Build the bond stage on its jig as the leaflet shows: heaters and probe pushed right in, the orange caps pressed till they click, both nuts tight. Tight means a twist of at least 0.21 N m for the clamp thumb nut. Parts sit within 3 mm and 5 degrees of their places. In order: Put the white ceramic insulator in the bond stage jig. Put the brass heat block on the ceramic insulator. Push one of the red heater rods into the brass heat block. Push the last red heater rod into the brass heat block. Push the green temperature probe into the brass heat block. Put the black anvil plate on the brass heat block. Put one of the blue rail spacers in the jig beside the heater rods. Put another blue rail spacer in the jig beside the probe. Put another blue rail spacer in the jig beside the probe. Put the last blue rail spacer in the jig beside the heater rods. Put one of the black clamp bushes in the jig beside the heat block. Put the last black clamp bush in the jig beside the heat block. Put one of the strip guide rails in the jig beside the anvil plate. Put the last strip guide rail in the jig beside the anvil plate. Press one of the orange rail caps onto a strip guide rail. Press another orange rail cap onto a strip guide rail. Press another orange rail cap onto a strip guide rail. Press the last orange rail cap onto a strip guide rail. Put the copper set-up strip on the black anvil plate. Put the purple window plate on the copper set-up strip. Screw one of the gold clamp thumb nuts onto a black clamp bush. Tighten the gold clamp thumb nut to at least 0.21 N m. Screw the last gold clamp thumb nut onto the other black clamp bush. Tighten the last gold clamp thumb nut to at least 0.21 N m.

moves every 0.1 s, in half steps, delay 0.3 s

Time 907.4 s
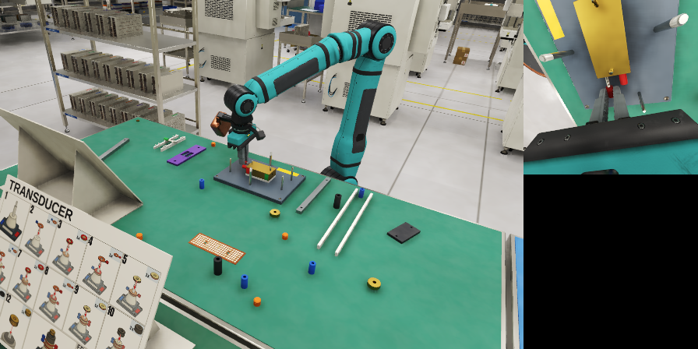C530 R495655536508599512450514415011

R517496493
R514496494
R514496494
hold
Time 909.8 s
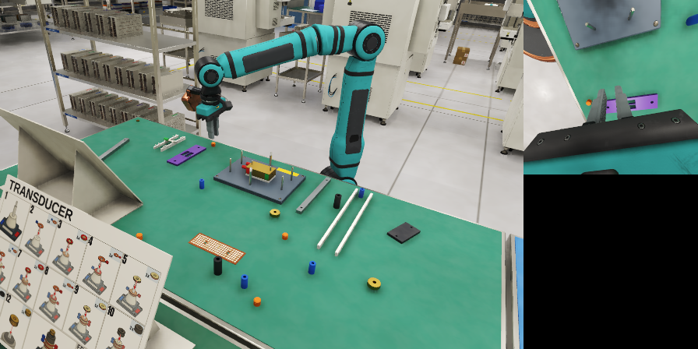C530 R461640558505600506451508413017

R347518601495498506500
R357532594496498504500
R371548585496500504500
R402556567
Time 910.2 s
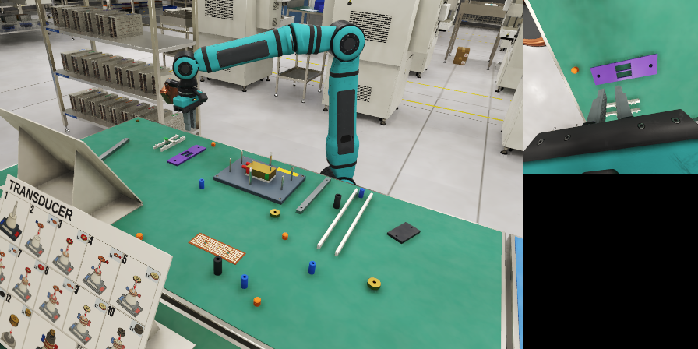C530 R438641573502600502450503413017

R436554544
R465542525
R486526511
R495516506
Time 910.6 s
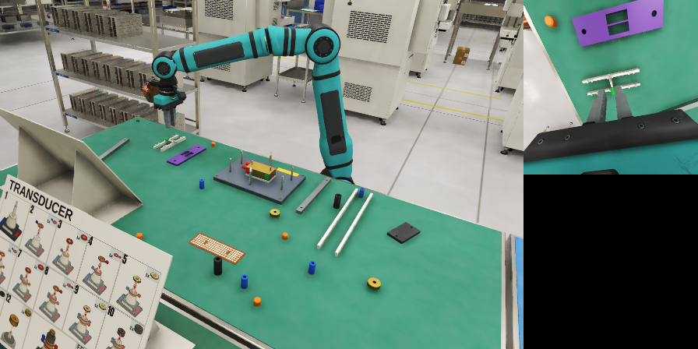C530 R419648585501600500451501413017

hold
hold
R502498501
hold
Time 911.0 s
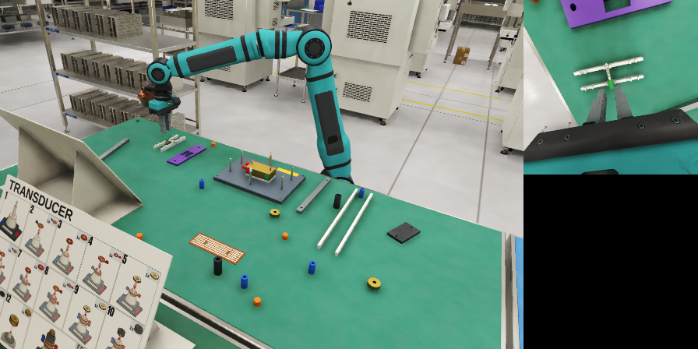C530 R416652587501600500450500413017

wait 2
R502500501
R502510501
R503522499500502500500
R503534499500504500500
R503538499
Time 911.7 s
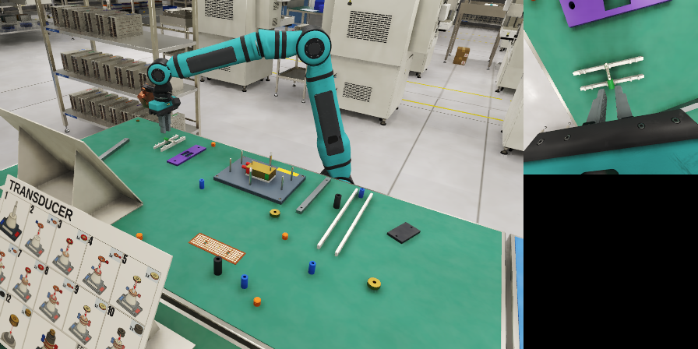C530 R416653587500600500450500413017

R502536501
R502528501499502502500
hold
R502508501
